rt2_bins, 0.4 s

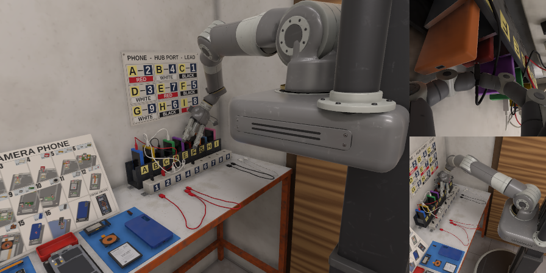R 764 -253 926, 36 45 -82, -80 60 -2, 2, tips 0 -15 157, 30 124 157, 0 10 159, -30 126 156. Base. Camera -153 535 1267, 68 -68 -27, -72 -70 -4

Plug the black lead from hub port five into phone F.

0 128 128 124 128 128 128 255 128 128 128 128 128 128 128 128 128 128 128 128 128 128 128
